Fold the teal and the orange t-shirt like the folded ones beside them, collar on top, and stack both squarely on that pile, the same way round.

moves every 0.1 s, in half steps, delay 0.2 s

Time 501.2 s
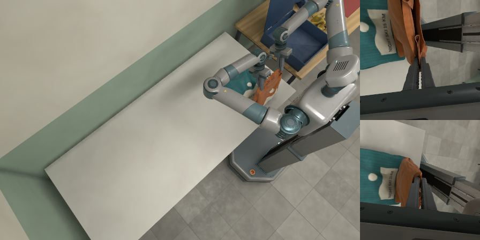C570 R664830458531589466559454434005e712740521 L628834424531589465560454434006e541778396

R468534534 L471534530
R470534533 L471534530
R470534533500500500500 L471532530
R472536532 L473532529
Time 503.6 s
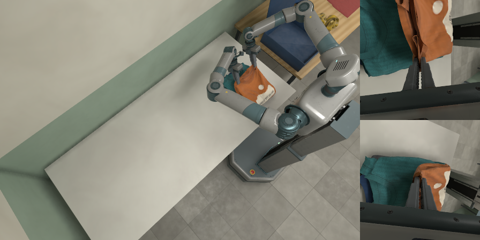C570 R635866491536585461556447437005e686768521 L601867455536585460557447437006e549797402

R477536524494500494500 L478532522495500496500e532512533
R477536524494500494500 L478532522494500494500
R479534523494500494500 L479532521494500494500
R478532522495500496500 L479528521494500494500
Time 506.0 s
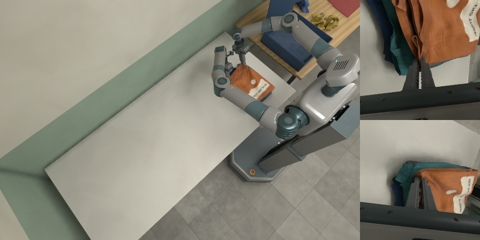C570 R622884505534586462557449436005e671783515 L589884469534586462558449436006e560803412

hold
hold
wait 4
R502496499503500501511 L501496497502502499510
R503494501503500501520 L501496497503502501519
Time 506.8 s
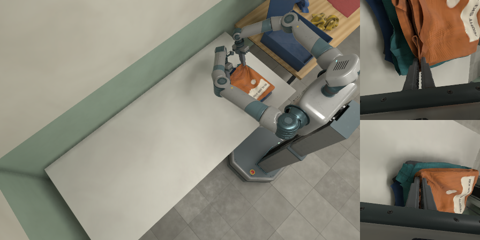C570 R622884505534586462558449436005e672783515 L589884469534586462558450436006e560803412

hold
L500494496
R501496497 L499496498
R499496498 L497496499
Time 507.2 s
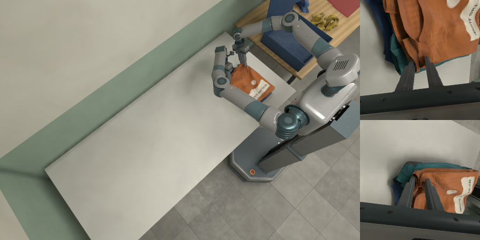C570 R622884506533587463558450435025e672782515 L589884469533587463558450435025e559803411

R493498504504500503500 L492498507504500503500
R488498511506500506500 L485500515507500505500
R483500519509500509500 L478500522509500509500
R479500523512500509500 L474500528512500509500
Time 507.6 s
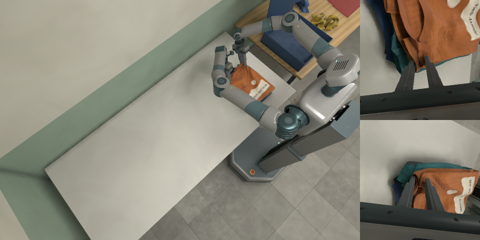C570 R621884506533587464558451435025e672782515 L588884469533587464558451435025e559802411

R474500528513500511500 L472500532513500511500
R473498529514500513500 L468500534514500513500
R471496530514500513500 L467496535514500513500
R472490532514500513500e492486498 L465492535514500513500e507480512
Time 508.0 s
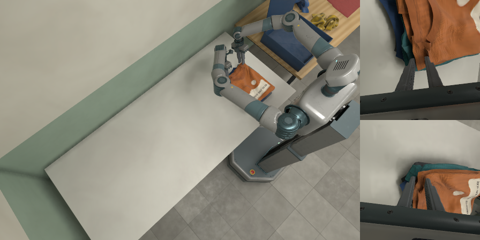C570 R618884511528591469561458432025e672781515 L583884474528591469560459432025e559801412

R471482530514500513500 L467482535514500513500
R473472529516500512505 L470472533516500512505
R477456524516500512500 L476456527516500512500
R481438520514500513506 L479438521514500513509
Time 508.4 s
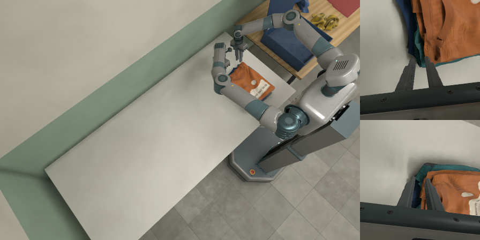C570 R613883516521595476563468429027e672778516 L578883480521595476563468429025e559798413

R487422514510500510500 L486422512512500509500
R492418507508500507500 L492418507508500507500
R496438502505500504500 L496436502
Re499478498
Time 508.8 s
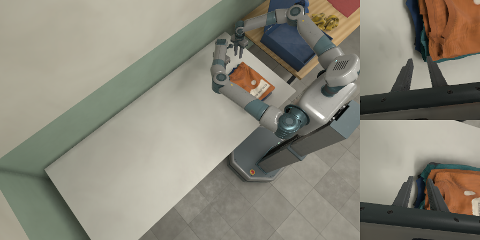C570 R610873520515597483565477427036e675771517 L574873484515597484565478427036e556792412

R502484499 Le505490509
hold
R501496497
hold
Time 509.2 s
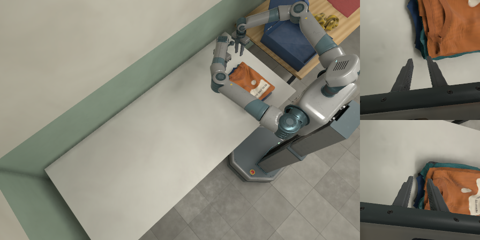C570 R609867520514598485565479427036e677765518 L574867484514598485565479427036e554787411

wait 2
R501496497 L500496496
R503492496501498502503 L502492495501498502503
R506486494501494502500 L501488490501494502500
R509480491501490502504 L502482487501490502504
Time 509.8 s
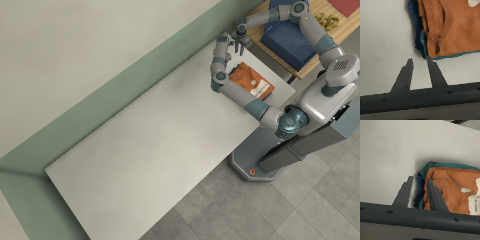C570 R609867520514598485565479427036e677765518 L574867485514598485565479427036e554787411

R510472490502484504500 L502474483502486504500
R514466488502480504506 L503468480500482504505
R517460486501476506500 L504462475500478504500
R523454483501474506507 L507456471501474506506
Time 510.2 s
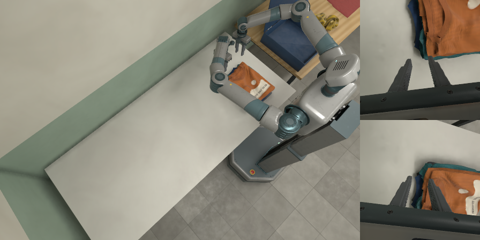C570 R610865519513598486569481430043e679763518 L574865483513598486569480430043e552785409

R526446481501470506500 L507450467501470506500
R528442476502466508507 L509446463502468508507
R529440475502462508500 L510444460501464506500
R530440472500460509507 L512444459502464508506e474462469
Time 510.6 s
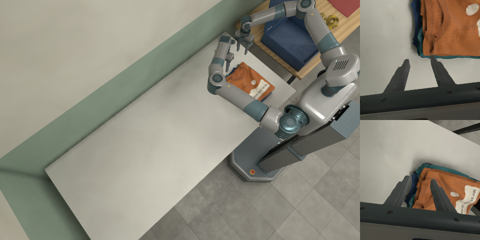C570 R613858517512599489579484441056e684758520 L575858479512599488578484440054e547781405

R530442472500462509500 L513444461500464509500
R530444472500462509507e538466502 L514448463500464509507
R530448472502462508500 L516450464499464507500
R531450469502460508506 L518452463501464506506
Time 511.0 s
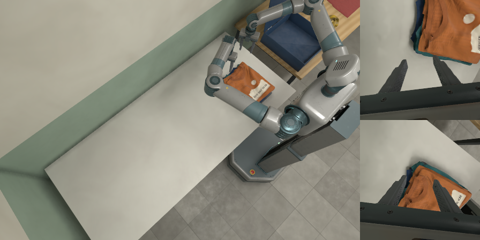C570 R618848513509599492591489459070e693751521 L577850473509599492589488457067e542775399

R529454466501460506500 L521452463501464506500
R531456465501458506504 L524456464501462506505
R531458465500458504500 L525458466501460506500
R531460465502456504504 L526458468500458504505
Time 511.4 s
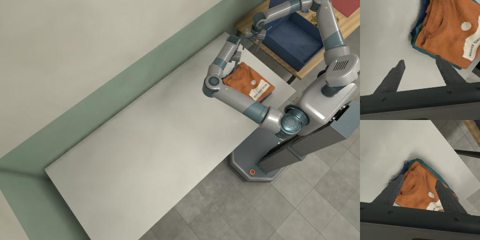C570 R623840509505600495598494480083e700746521 L579842468506600494597493476080e540770395

R532462462501454502500 L527460467500456504500e496468489
R531462460501454502505e524482498 L529460466502456504504
R531462460499454503500e524480498 L528462464502456504500
R532464459499454503504 L530462463501456502505
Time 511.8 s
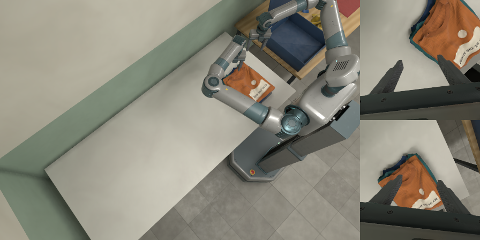C570 R628834503504600497600496505091e706743521 L584835463504600496600496499090e538765392

R534468458501454502500 L530466463501454502500
R534468458502454504505 L530466463501454502505
R534470458502454504500 L531468465501456502500
R533470457502454504503 L531470465499456503503
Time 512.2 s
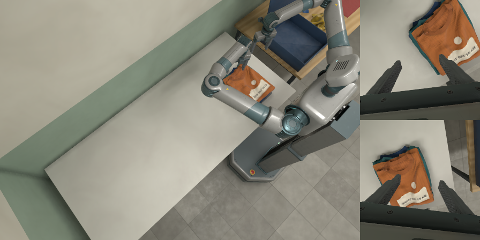C570 R632829498503600497596498527100e710740521 L588830458503600498598498521099e537759390

R531474458501456502500 L531472465499458503500
R529478461501460502500 L527474467501462502503
R525482466501466502500 L524480469501468502500
R522486470500470500504 L519482473501472502500
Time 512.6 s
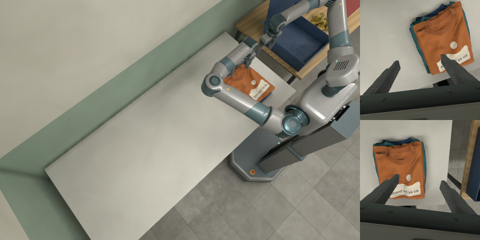C570 R638824492501600499586499551108e715738521 L593825453502600499589499545107e537755388

R518488474500476500500 L515486478501476502500
R515490478500480500500e505494497 L513490482501480502500
R509494484498486501500e504494498 L511492487500486500500
R507496487e502498499 L508494489500492500500
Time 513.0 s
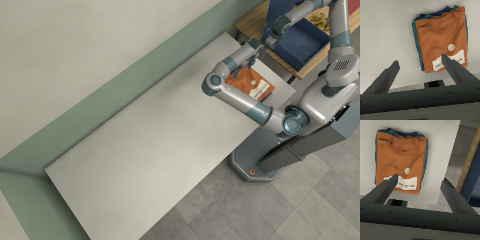C570 R642822487500600500574500567112e718737521 L596822449500600500580500561110e538751388

R504496491500496500500
hold
hold
L501498497
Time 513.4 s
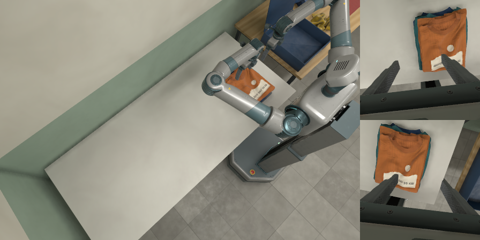C570 R643821484500600500569500573112e718737520 L598821447500600500574500567110e538750387

hold
hold
R507496492500500500503 L506496490499500498504
R515492485497500499506 L511492478497500499507
R528486476496498497500 L520486462496500497500
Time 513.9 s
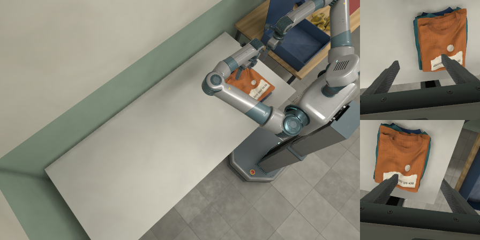C570 R644821484500600500569500573112e718736520 L598821447500600500574500567110e538750387

R541480466495498496503 L528480448495500496504
R548476460494498494500 L534476438494500494500
R552474458492500493504 L537474434492500493504
R552474458492500493500 L536474432492500493500
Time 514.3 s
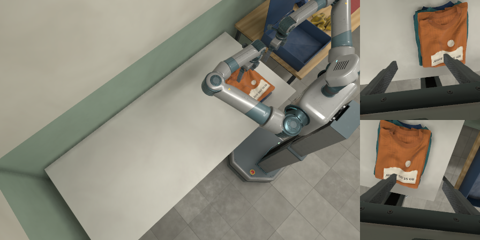C570 R647819481501600498568501573121e721736520 L601819442501600498574500567121e537749386

R550476459492500493500 L535476435492500493500
R542480465494500494500e519488494 L531480444
R533484473495500496500 L522484458495500496500
R520490482 L514490472
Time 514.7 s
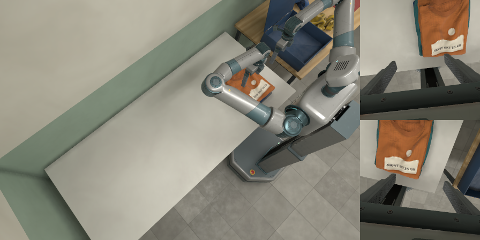C570 R656815474505600494568501573125e726735519 L607815431505600494574500567125e537747384

hold
R502496495499500498500
R501498497
hold
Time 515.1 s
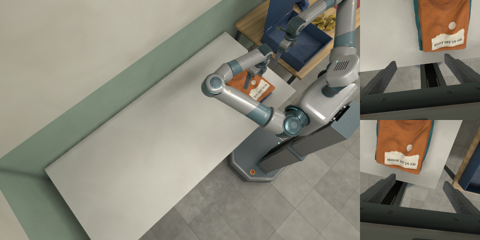C570 R660814472506599492568502573125e728733519 L610813427507600492574500567125e536746383

hold
hold
hold
hold
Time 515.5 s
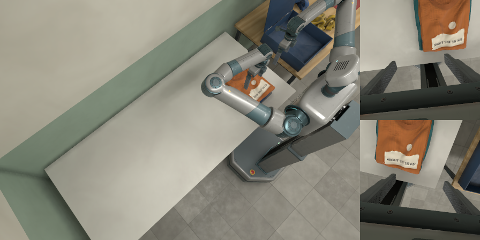C570 R660814472507599492568501573125e728733519 L610813427507599492574500567125e536746383

hold
hold
hold
hold
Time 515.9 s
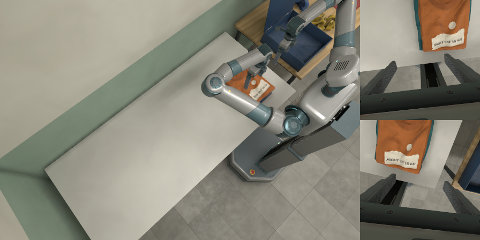C570 R660814472507599492568501573125e728733519 L610813427507599492574500567125e536746383

done
